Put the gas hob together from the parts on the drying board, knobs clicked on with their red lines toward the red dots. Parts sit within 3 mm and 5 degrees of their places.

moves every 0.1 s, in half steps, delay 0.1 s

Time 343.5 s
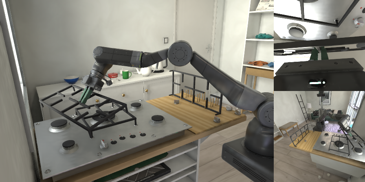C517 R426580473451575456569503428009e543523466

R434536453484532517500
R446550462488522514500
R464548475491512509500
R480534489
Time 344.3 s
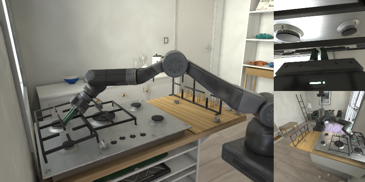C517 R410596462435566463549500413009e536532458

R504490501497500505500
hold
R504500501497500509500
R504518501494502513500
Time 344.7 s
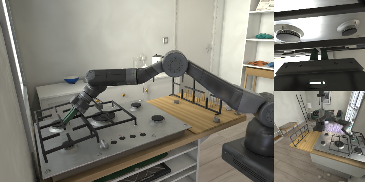C517 R409597462434565462549499413009e536532458

R506532501492502513500
R506530501494500511500
R504520499
R504512499
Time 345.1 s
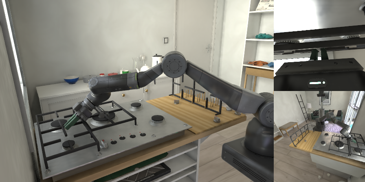C517 R410605462430559460549500413009e535533460

R506506499
hold
hold
hold
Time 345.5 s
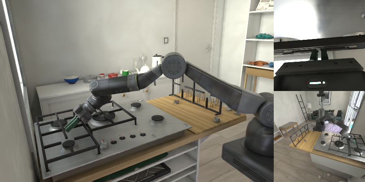C517 R410607462429558460549500413009e535535461

R502500500500500498515
hold
hold
hold
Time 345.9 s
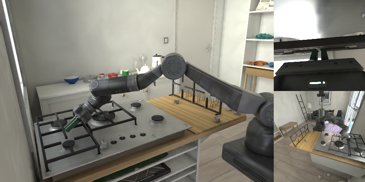C517 R410607462429558460549500413009e534535461

hold
hold
R506500499502500498500
R515490504503500495500
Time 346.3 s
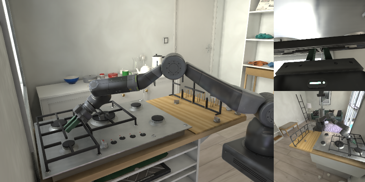C517 R410607462429558460549500413024e534536461

R526480510506500489500
R530474514508500487500
R531468516508498487500
R531460516506494489500
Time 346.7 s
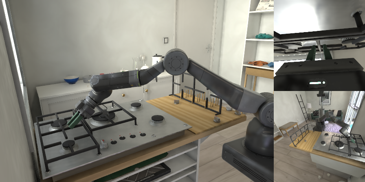C517 R414603465434566463549500413024e537531460

R535450517507488493500
R557452528511476492500
R581458542514464488500
R593464551514458486500
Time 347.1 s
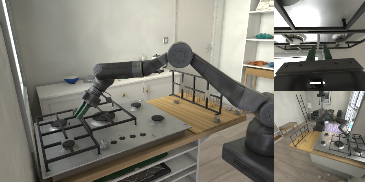C517 R422595469442571461558502418024e541524462

R595466552516456485500
R597464552516456487500
R597464552516456487500
R595464554519458489500
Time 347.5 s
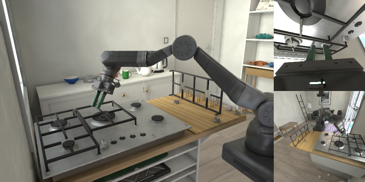C517 R445586482466582455583504444024e547518469

R595464554519458489500
R595462554519456491500
R594464557521456493500
R594464557521456495500
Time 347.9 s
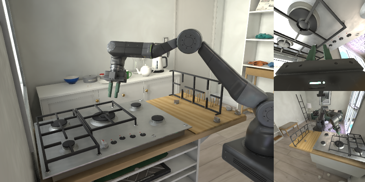C517 R462579493484589458595504470024e553512473

R594462557522456497500
R594464559522456499500
R592464559522456499500
R592468559520456499500
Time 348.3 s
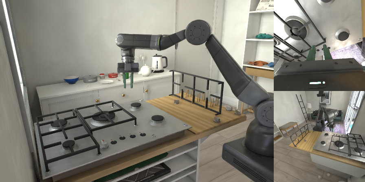C517 R485571508498596473600504507024e562503474

R592472559518456501500
R592478561519456503500
R592484561519454505500
R592492561517454506500
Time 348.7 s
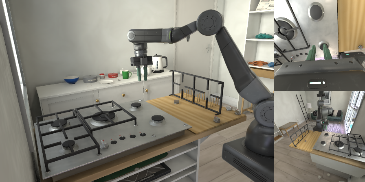C517 R504566521503599487592502540024e574494473

R592498561513454506500
R590502561511454508500
R590502559512456510500
R592502557512456510500
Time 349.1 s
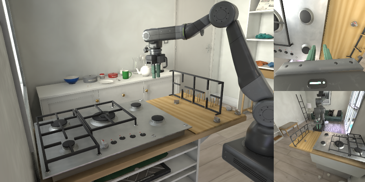C517 R524566535500600497572502569024e587487473

R592502557510454511500
R590504557508454511500
R588504558508454511500
R588502558506454511500
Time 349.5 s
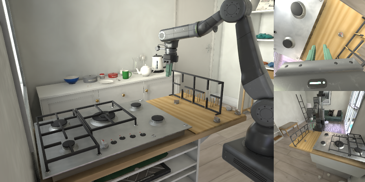C517 R543567548491600502544502590024e599483474

R587504556504454514500
R587504556504456514500
R589502553504456514500
R589502553502454514500
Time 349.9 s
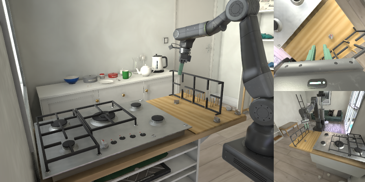C517 R563568561480598500511502599024e608482478

R587504554500454512500
R587506552500454512500
R586506550498454514500
R582514546495456521500
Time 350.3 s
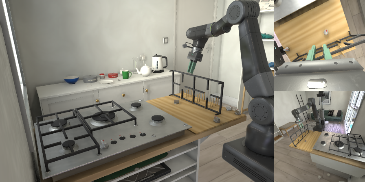C517 R582569573471595491476502597024e613484489

R573528542492462526500
R551548529489472532500
R526560514485482537500
R509554503485492533500
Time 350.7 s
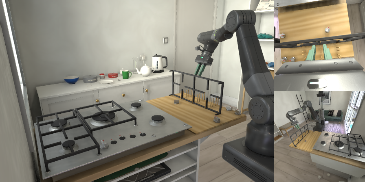C517 R595575581458588477454501589024e620493506

R499540496487498522500
R497520494494500511500
R497506496
hold
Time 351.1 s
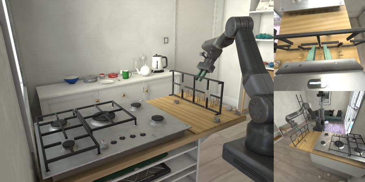C517 R596585582444576468450500587024e624500515

hold
R489514492
R475528484500502502500
R471534480
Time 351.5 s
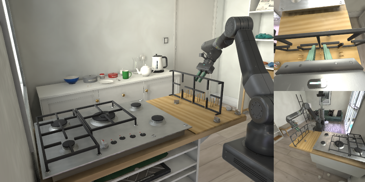C517 R594587581444576468451500587024e623500515

R473534482500500500500
R476532485
R480526487
R488514490
